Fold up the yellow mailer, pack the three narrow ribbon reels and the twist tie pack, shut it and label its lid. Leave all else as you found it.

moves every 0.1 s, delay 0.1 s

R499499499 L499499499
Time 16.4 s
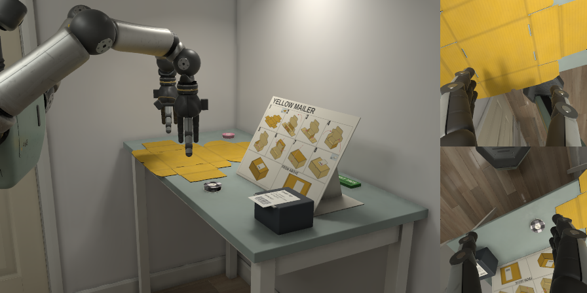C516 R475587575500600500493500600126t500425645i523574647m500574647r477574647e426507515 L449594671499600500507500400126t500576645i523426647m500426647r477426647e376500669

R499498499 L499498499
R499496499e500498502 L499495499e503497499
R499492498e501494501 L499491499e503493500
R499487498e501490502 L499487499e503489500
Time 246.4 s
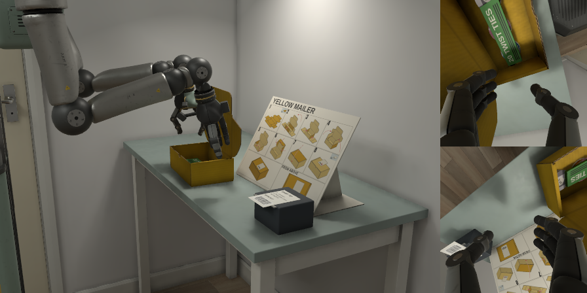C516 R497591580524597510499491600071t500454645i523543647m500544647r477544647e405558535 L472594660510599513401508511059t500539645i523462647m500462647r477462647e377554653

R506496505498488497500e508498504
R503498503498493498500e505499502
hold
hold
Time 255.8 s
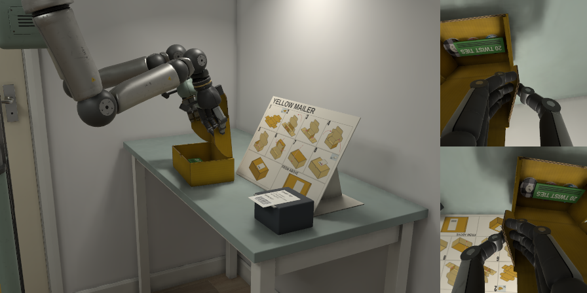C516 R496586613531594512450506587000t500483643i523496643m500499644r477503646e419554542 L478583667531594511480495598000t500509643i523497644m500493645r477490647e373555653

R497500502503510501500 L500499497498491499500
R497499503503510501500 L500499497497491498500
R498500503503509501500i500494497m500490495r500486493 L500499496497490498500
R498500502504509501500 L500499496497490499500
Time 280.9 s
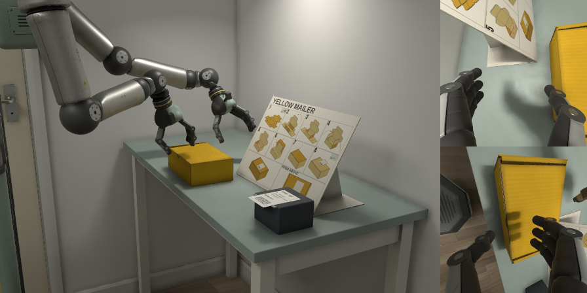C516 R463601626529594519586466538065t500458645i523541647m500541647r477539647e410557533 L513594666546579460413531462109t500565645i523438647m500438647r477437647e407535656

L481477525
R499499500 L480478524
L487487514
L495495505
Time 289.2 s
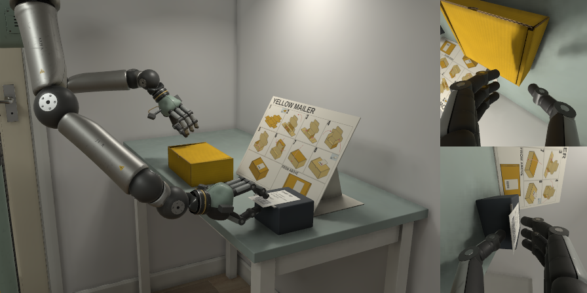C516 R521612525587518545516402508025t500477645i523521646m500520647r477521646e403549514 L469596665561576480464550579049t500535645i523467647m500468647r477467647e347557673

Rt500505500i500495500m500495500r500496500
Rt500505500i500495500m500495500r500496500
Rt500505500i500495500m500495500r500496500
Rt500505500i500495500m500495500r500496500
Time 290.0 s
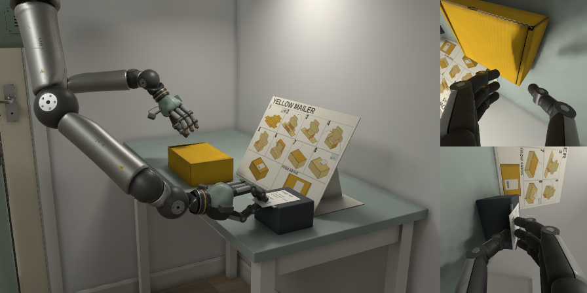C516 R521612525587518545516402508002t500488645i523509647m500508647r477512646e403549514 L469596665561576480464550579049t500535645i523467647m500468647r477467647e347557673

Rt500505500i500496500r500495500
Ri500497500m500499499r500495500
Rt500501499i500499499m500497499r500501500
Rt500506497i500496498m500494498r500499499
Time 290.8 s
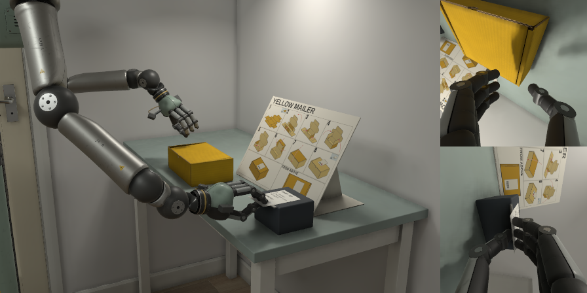C516 R521612525587518545516402508000t500492645i523506647m500506647r477507646e403549514 L469596665561576480464550579049t500535645i523467647m500468647r477467647e347557673

hold
R496495499
R494490498
R492488497
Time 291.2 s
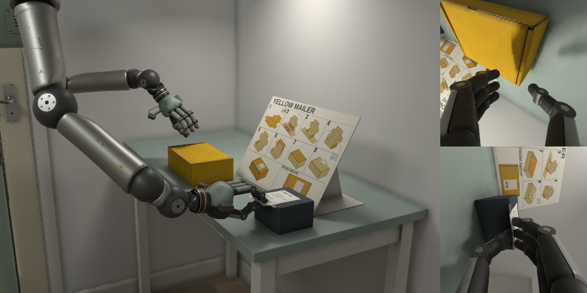C516 R521611525587518545516402508000t500494644i523504646m500507647r477505645e400549514 L469596666561576480464550579049t500535645i523467647m500468647r477467647e347557673

R492486497t500510495m500490496
R493483498i500497498m500488495
R493478497
R493470497t500507496i500499499
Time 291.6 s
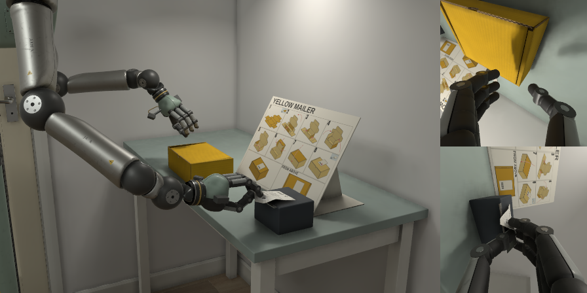C516 R518605524587518545516402508000t500495644i523500644m500507648r477503644e395550513 L469596665561576480464550579049t500535645i523467647m500468647r477467647e347557673

R492462497e477502501
R491456497
R491458497
R495474498
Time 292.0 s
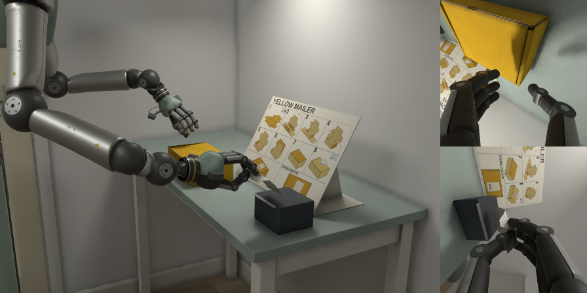C516 R514587522587518545516402508000t500495643i523500644m500507648r477503644e383550513 L469596665561576480464550579049t500535645i523467647m500468647r477467647e347557673

R498491500
hold
hold
R491499519
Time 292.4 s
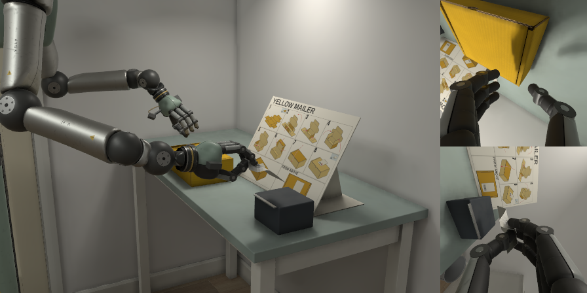C516 R514585522587518545516402508000t500495643i523500644m500507648r477503644e382550512 L469596665561576480464550579049t500535645i523467647m500468647r477467647e347557673

R483498537500501500500
R480498544
R480498544499501500500
R481499543499500501500
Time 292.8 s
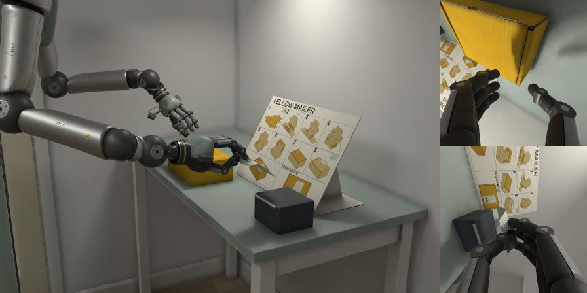C516 R507585539588519544517402508000t500495643i523500644m500507648r477503644e372554523 L469596666561576480464550579049t500535645i523467647m500468647r477467647e347557673

R482499542500500501500
R482499542t500507497i500499500m500487494r500499500
R482499540500500500500e481503529
R489498524
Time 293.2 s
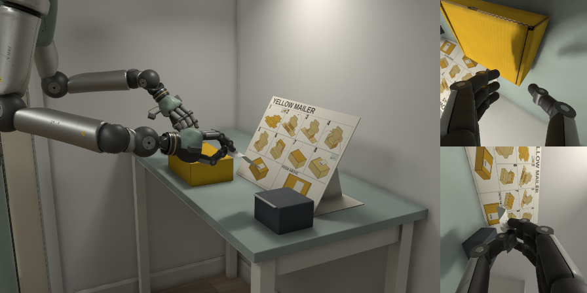C516 R501585555588520544518402508000t500495643i523500644m500507648r477502644e365555531 L469596665561576480464550579049t500535645i523467647m500468647r477467647e347557673

R495499509500500500500
hold
hold
hold
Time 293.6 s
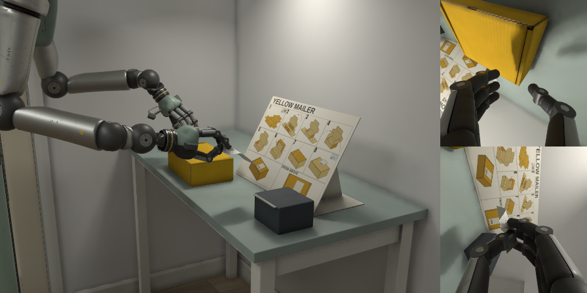C516 R499585559588520544518402509000t500494644i523499644m500507648r477502644e362555537 L469596666561576480464550579049t500535645i523467647m500468647r477467647e347557673

hold
hold
hold
R499498499
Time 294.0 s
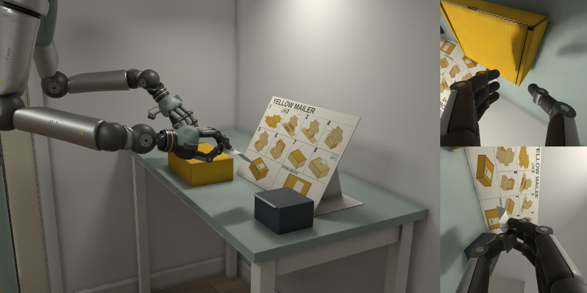C516 R499585559588520544518402508000t500494644i523499644m500507648r477502644e362555536 L469596666561576480464550579049t500535645i523467647m500468647r477467647e347557673

hold
hold
Rt500507497m500486493
R499499501
R500499504
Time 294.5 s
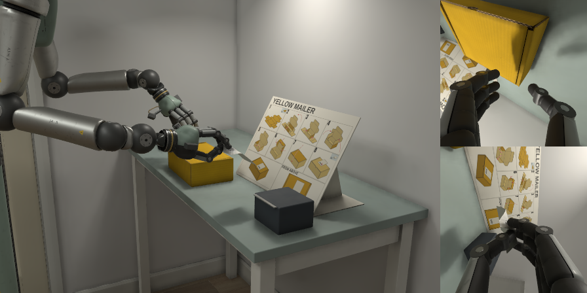C516 R499584559588520544518402508000t500494644i523499644m500507647r477502644e362555536 L469596666561576480464550579049t500535645i523467647m500468647r477467647e347557673

R503498509e503500500
R506497516500500501500e505500498
R508496523e506501498
R508495529e507502498
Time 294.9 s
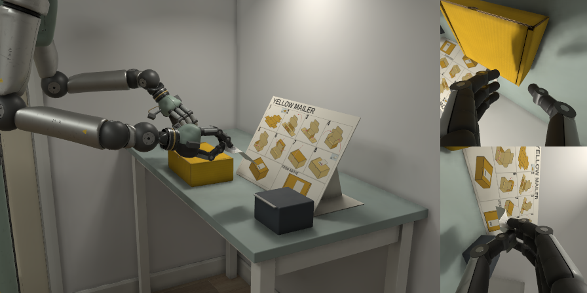C516 R502584564588521544519402508000t500494644i523499644m500507647r477502644e364556536 L469596665561576480464550579049t500535645i523467647m500468647r477467647e347557673

R508494534499501500500e508502498
R506493540e510501498
R503493544499500501500e511501499
R500493547e513502499
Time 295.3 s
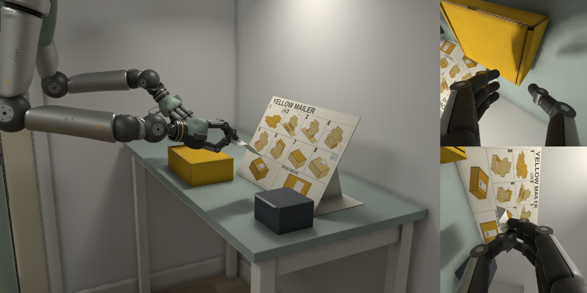C516 R505582577588521543519402509000t500494644i523499644m500507647r477502644e367556535 L469596666561576480464550579049t500535645i523467647m500468647r477467647e347557673

R496493547e513502498
R491494548500501501500e513501498
R486496547e512501498
R480497544e512501498
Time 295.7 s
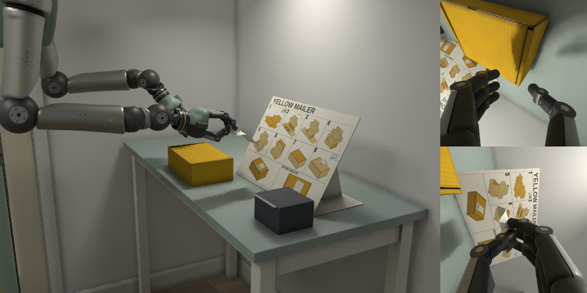C516 R504580598588523542521403510000t500494644i523499644m500507647r477502644e372557534 L469596666561576480464550579049t500535645i523467647m500468647r477467647e347557673

R475499542499500501500e511501498
R472500536e511500498
R469503531500501501500e510500497
R467504526e509500497
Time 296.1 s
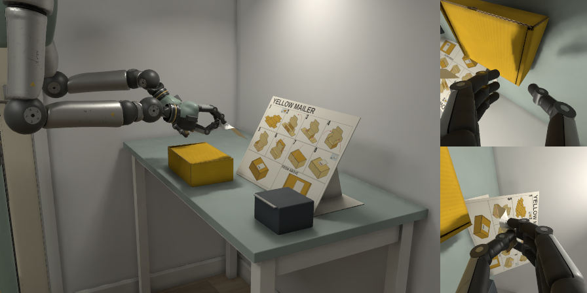C516 R495580616587524542522403510000t500494644i523499644m500507647r477502644e377557533 L469596666561576480464550579049t500535645i523467647m500468647r477467647e347557673

R469504520e508500497
R470505515499500500500e507500497
R471506511499501501500e507500497
R475505507e506499498
